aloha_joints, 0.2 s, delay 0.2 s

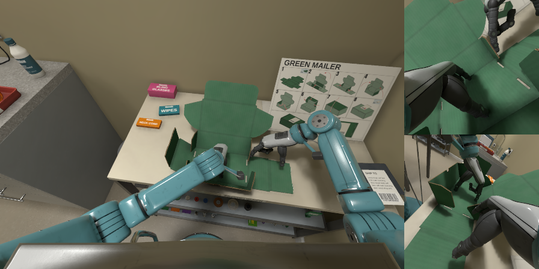R joints 20 24 -6 87 62 -92 -56, 413 -238 53, -19 6 -98, 36 93 -2, 69, tips 16 -12 123, 16 99 125, 6 44 74. L joints 25 0 -59 87 -6 -68 55, 412 -80 16, -3 -15 -99, -98 17 0, 58, tips 15 3 125, 15 -97 126, 6 -44 74. Torso joints 377. Base. Head 0 54. Camera 117 0 623, 58 0 -81, 0 -100 0
[0.434, 0.002, -1.022, 1.511, -0.109, -1.182, 0.964, 0.61, 0.015, 0.003, 0.125, 0.015, -0.097, 0.126, 0.006, -0.044, 0.074, 0.348, 0.419, -0.103, 1.521, 1.082, -1.609, -0.981, 0.71, 0.016, -0.012, 0.123, 0.016, 0.099, 0.125, 0.006, 0.044, 0.074, 0.377, 0.000, 0.000, 0.000, -0.001, 0.950]

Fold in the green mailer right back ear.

[0.421, 0.010, -1.031, 1.485, -0.135, -1.145, 0.979, 0.45, 0.013, -0.003, 0.126, 0.016, -0.097, 0.126, 0.006, -0.044, 0.074, 0.352, 0.419, -0.104, 1.516, 1.081, -1.610, -0.981, 0.69, 0.015, -0.012, 0.123, 0.015, 0.094, 0.126, 0.006, 0.044, 0.074, 0.376, 0.000, 0.000, 0.000, -0.002, 0.950]
